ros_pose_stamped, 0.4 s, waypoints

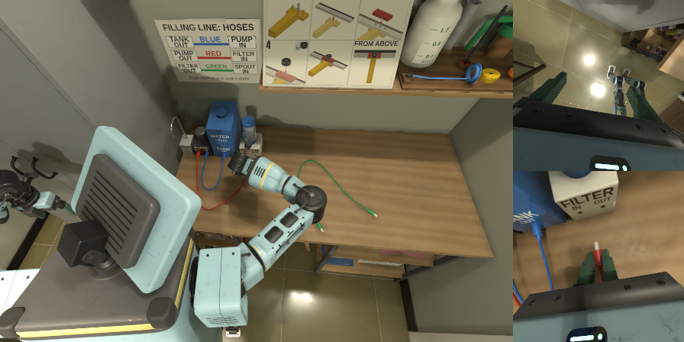R 567 -295 67, 45 -7 -89, -16 -99 -1, 14. L 327 371 237, 0 0 -100, 0 -100 0, 110. Base. Camera -55 -367 1030, 53 2 -85, -5 -100 -6
right_pose: {position: {x: 0.5666, y: -0.2951, z: 0.0675}, orientation: {x: 0.969, y: -0.077, z: 0.233, w: 0.015}}
right_gripper: {position: 0.0143}
left_pose: {position: {x: 0.3275, y: 0.3706, z: 0.2372}, orientation: {x: -1.000, y: 0.000, z: 0.000, w: 0.000}}
left_gripper: {position: 0.1100}
base: {forward: 0.0000, left: 0.0000, turn_left: 0.000}

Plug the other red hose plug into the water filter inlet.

right_pose: {position: {x: 0.6105, y: -0.2723, z: 0.0415}, orientation: {x: 0.969, y: -0.075, z: 0.233, w: 0.014}}
right_gripper: {position: 0.0000}
left_pose: {position: {x: 0.3276, y: 0.3707, z: 0.2371}, orientation: {x: -1.000, y: 0.000, z: 0.000, w: 0.000}}
